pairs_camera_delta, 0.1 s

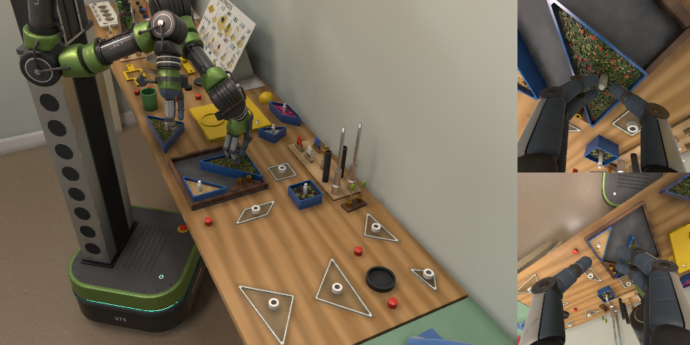R -221 -138 1317, 0 76 65, 3 -65 76, 32, tips 0 -25 145, 12 24 146, -12 23 147. L -64 -53 1531, -7 83 55, 58 -42 70, 15, tips 0 17 146, 12 -15 147, -12 -14 147. Base. Camera 1774, 0 -78 -62

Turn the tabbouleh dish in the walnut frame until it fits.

R: position x=+0 y=+0 z=+0 grip=+1 thumb thumb_x=+0 thumb_y=+1 thumb_z=+0 index index_x=+0 index_y=+0 index_z=+0 middle middle_x=+0 middle_y=-1 middle_z=-1 | L: position x=+0 y=+2 z=+2 rotation rx=+0.0 ry=+0.0 rz=+0.0 grip=-8 thumb thumb_x=+0 thumb_y=-5 thumb_z=+0 index index_x=+0 index_y=+4 index_z=+0 middle middle_x=+0 middle_y=+6 middle_z=+0 | base forward=+0 left=+0 turn_left=+0.0
